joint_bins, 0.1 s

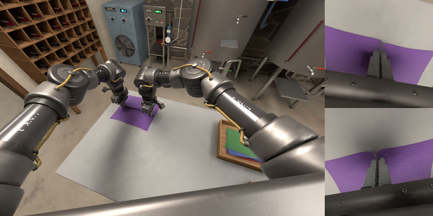R joints 86 -10 -115 54 -68 11 94, 577 11 13, 0 0 -100, -89 45 0, 4. L joints 87 2 -128 39 -62 26 17, 671 186 13, 0 1 -100, 89 -45 0, 2. Torso joints 777. Base. Camera 125 -9 618, 63 -7 -77, -12 -99 0

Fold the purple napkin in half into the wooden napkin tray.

129 128 128 129 128 128 128 14 129 129 129 130 127 127 128 1 128 128 128 128
